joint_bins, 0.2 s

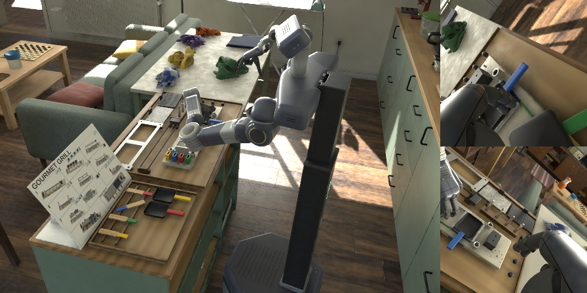R joints 95 77 -49 111 90 -96 1, 363 -400 301, -1 0 -100, 99 17 -1, 96, tips 15 -12 123, 23 106 124, 6 106 125, -10 40 66, -21 39 60. L joints -3 69 -72 59 79 -62 -42, 512 -151 86, 13 4 -99, 6 100 5, 88, tips 15 5 124, 24 -98 125, 6 -98 126, -10 -41 66, -21 -39 59. Torso joints 608. Base. Camera -255 1375 1154, 32 -75 -58, -91 -41 3

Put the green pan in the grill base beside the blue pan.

128 128 128 128 128 128 128 255 128 128 128 128 128 128 128 128 128 128 128 128 128 128 128 130 128 129 126 131 126 117 233 128 128 128 128 128 128 128 128 128 128 128 128 128 128 128 128 128 128 128
